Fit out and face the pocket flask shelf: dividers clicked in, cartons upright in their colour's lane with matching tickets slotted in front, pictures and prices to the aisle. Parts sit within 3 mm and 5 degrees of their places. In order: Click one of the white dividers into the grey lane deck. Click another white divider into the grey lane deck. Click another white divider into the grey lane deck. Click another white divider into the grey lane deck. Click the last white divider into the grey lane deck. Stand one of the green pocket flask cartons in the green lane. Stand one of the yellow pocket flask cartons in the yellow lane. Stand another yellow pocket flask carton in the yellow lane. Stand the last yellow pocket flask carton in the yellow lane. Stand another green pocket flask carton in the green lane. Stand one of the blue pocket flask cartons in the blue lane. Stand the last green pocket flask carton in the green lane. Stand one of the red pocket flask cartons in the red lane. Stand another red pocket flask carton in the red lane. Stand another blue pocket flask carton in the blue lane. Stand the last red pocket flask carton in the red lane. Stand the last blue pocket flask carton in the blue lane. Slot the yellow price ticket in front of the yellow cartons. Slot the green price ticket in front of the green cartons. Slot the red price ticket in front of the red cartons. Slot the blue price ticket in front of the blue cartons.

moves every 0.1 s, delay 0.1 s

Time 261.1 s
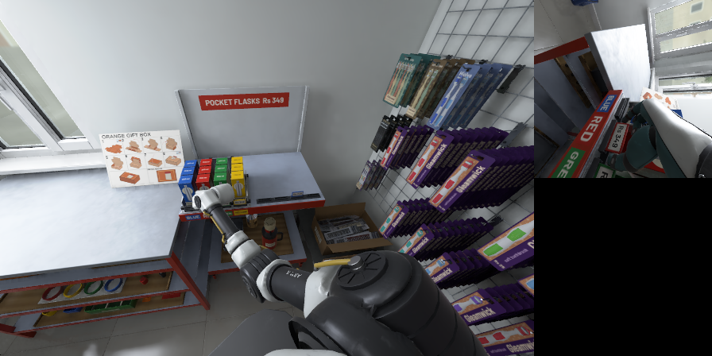C541 R429660385491579561401500485042t515507625i515582626m506545567r490541559l479541553e498623294 E460540

Rm500500505l500498503
Rm500500504r500500502l501499503
Rm500500503
Rr500500502
R500494498r500500502l500500502
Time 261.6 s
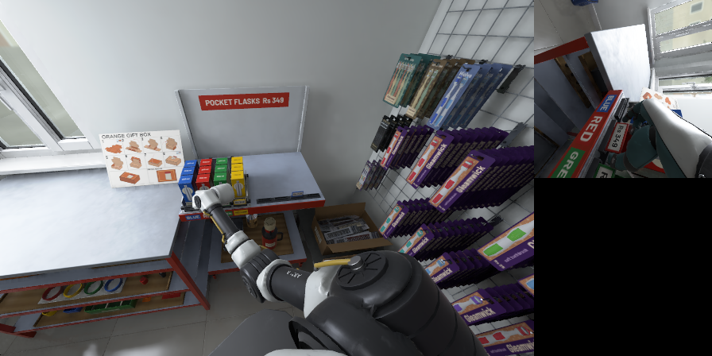C541 R429660385491579561401500485041t515508625i515585626m506544574r490541563l479539558e498623294 E460540

R500486498
R502477499r500500502
R507469499
R521467501t500496500i500505500r500499501
R540467502498500499500
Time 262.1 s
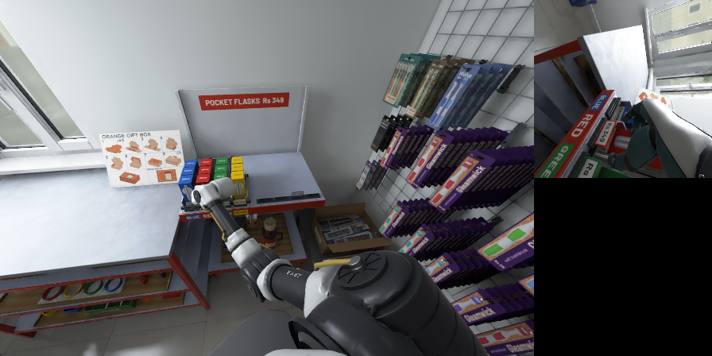C541 R431651385491579561401500485041t515508625i515585626m506544574r490541565l479539559e498623295 E460540

R556471504496501499500
R566475506495501499500
R570483507494500499500
R572489508495500498500
R572495509496500499500
